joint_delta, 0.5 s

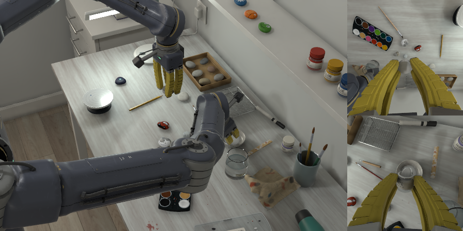R joints 70 -2 -98 53 75 -51 -114, 755 139 57, 43 31 -85, 28 -94 -20, 34. L joints 90 42 -99 102 118 -98 97, 590 231 230, 0 0 -100, -13 99 0, 23. Camera 128 -846 1168, 30 68 -67, 91 -41 -1

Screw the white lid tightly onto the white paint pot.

R459543497606149556715490 L500500500500500500500480
